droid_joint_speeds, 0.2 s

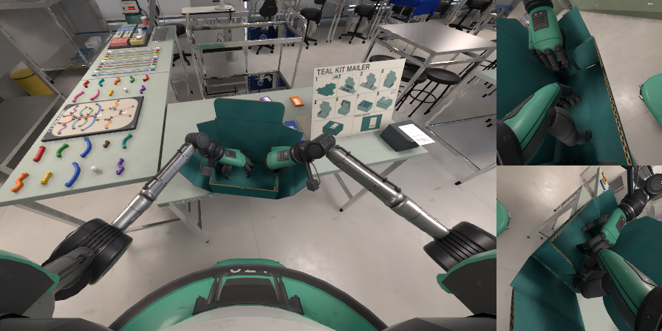R joints 28 41 -42 106 58 -60 -52, 456 -104 829, 31 -9 -94, 10 99 -7, 0, tips 15 40 124, 20 52 125, 2 50 124, -13 49 121, -28 48 109. L joints 28 21 -34 88 59 -73 -50, 450 41 797, -4 -2 -100, -19 98 -1, 62, tips 14 -9 124, 21 -85 125, 4 -86 125, -13 -86 122, -28 -88 109. Torso joints 298. Base. Head 0 50. Camera 103 1 1344, 59 0 -81, 0 -100 0

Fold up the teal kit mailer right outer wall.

[0.00, 0.00, 0.00, 0.00, 0.00, 0.00, 0.00, 1.00, 0.000, 0.000, 0.000, 0.000, 0.000, 0.000, 0.000, 0.000, 0.000, 0.000, 0.000, 0.000, 0.000, 0.000, 0.000, 0.00, 0.00, 0.00, 0.00, 0.00, 0.00, 0.00, 0.33, 0.005, 0.007, 0.004, 0.000, 0.000, 0.000, 0.000, 0.000, 0.000, 0.000, 0.000, 0.000, 0.000, 0.000, 0.000, 0.000, 0.000, 0.000, 0.00, 0.00, 0.00]
